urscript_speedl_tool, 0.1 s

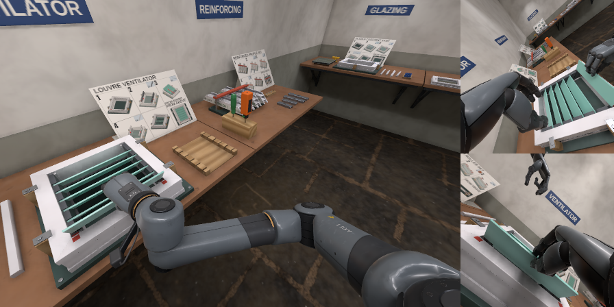R -292 384 284, -48 77 43, -63 -64 44, 0, tips 17 39 123, 24 55 125, 6 53 125, -13 42 56. L -543 202 284, 8 99 14, -52 16 -84, 42, tips 17 -17 123, 26 -76 124, 6 -76 125, -13 -40 67. Base. Camera 499, 0 63 77, 100 0 0

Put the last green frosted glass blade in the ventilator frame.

speedl(in_tool([0.006, -0.017, 0.040, 0.08, -0.03, -0.02]), a=5) # right
rq_move(255) # right
set_thumb([0.000, 0.000, 0.000]) # right
set_index([0.000, 0.000, 0.000]) # right
set_middle([0.000, 0.000, 0.000]) # right
set_ring([0.000, 0.000, 0.000]) # right
speedl(in_tool([0.000, 0.000, 0.000, 0.00, 0.00, 0.00]), a=5) # left
rq_move(142) # left
set_thumb([0.000, 0.000, 0.000]) # left
set_index([0.000, 0.000, 0.000]) # left
set_middle([0.000, 0.000, 0.000]) # left
set_ring([0.000, 0.000, 0.000]) # left
set_base([0.000, 0.000, 0.00])
